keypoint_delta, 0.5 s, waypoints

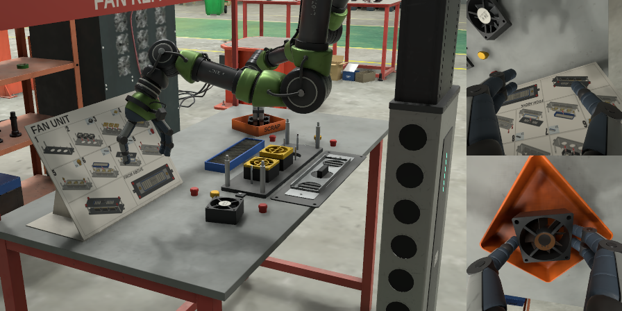R 88 607 2203, 0 100 0, -8 0 -100, 79, tips 0 -48 145, 12 48 147, -12 48 147. L -219 468 1398, 0 100 0, -80 0 -60, 87, tips 0 53 146, 12 -52 147, -12 -51 147. Base. Camera 647, 0 32 95, 100 1 0

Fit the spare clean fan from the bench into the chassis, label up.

R505371483501499520498499482t500489500i500508500m500509500 L574544506473500530528500467t500505500i500494500m500495500 B500500500
